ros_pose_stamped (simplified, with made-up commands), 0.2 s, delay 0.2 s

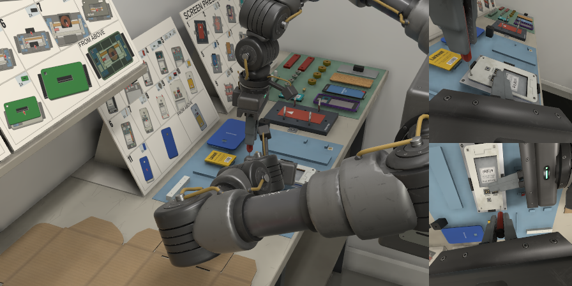R 498 -198 101, 0 0 -100, -16 99 0, 14. L 439 -209 34, 19 -88 -42, -98 -21 0, 0. Base. Camera 17 1048 823, 36 -79 -49, -90 -43 4
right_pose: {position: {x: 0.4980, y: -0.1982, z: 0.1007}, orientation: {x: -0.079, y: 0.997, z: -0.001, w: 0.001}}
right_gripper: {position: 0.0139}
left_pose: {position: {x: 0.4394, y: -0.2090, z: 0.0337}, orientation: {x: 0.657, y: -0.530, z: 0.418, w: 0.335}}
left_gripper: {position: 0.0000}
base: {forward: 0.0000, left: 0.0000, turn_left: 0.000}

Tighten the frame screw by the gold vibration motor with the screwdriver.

right_pose: {position: {x: 0.4988, y: -0.1987, z: 0.1034}, orientation: {x: -0.289, y: 0.957, z: -0.001, w: 0.000}}
right_gripper: {position: 0.0003}
left_pose: {position: {x: 0.4399, y: -0.2079, z: 0.0277}, orientation: {x: 0.660, y: -0.533, z: 0.413, w: 0.331}}
left_gripper: {position: 0.0001}
